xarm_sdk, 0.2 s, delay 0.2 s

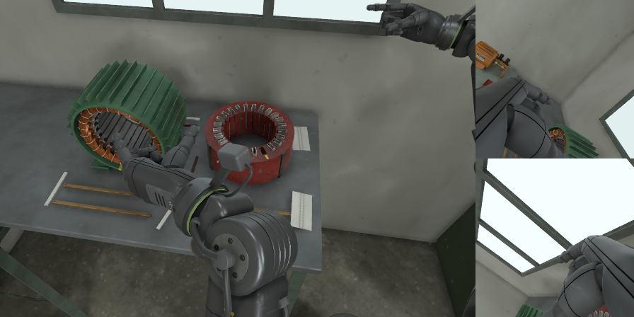R 472 -278 471, 64 77 0, 76 -64 -5, 61, tips 13 -11 103, 13 89 104, 5 37 62, -9 34 56, -18 33 50. L 508 236 462, 80 -59 -11, -59 -81 1, 61, tips 13 11 103, 13 -89 104, 5 -37 63, -8 -33 56, -18 -33 50. Base. Camera 225 361 742, 48 -46 -75, -70 -72 0
right.set_servo_cartesian([472.2, -278.4, 471.2, -84.3, -87.3, -45.7])
right.set_gripper_position(641)
right.move_thumb(12.7, -10.6, 103.2)
right.move_index(13.1, 88.8, 103.9)
right.move_middle(5.2, 36.8, 62.3)
right.move_ring(-8.5, 33.8, 55.9)
right.move_little(-17.9, 33.1, 50.4)
left.set_servo_cartesian([508.3, 236.1, 461.8, 175.8, -83.7, -32.0])
left.set_gripper_position(642)
left.move_thumb(12.7, 10.6, 103.2)
left.move_index(13.1, -88.8, 103.9)
left.move_middle(5.3, -36.9, 62.8)
left.move_ring(-8.3, -33.3, 56.1)
left.move_little(-18.0, -32.6, 50.1)
base.move(0.0, 0.0, 0.0)

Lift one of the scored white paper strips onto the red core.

right.set_servo_cartesian([472.5, -276.6, 471.5, -85.4, -87.4, -44.6])
right.move_thumb(12.5, -10.3, 103.3)
right.move_index(13.8, 89.0, 104.3)
right.move_middle(5.3, 37.0, 62.8)
right.move_ring(-8.6, 34.0, 55.8)
right.move_little(-17.7, 33.2, 50.5)
left.set_servo_cartesian([508.6, 237.9, 461.3, 175.2, -83.8, -31.4])
left.set_gripper_position(641)
left.move_thumb(12.6, 10.3, 103.3)
left.move_index(13.7, -89.0, 104.3)
left.move_ring(-8.3, -33.3, 56.0)
left.move_little(-17.0, -31.8, 50.5)
base.move(6.6, -43.7, 3.9)
